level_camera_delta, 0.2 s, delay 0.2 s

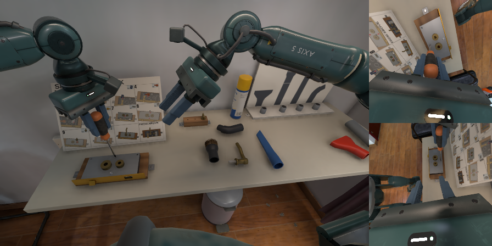R -40 218 287, -67 72 -17, -25 0 97, 43. L -219 278 300, 0 100 0, -49 0 -87, 25. Base. Head -14 41. Camera 441, 0 66 75, 100 0 0

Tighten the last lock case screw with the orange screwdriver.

R500500501500500500500 L497504503500598501475
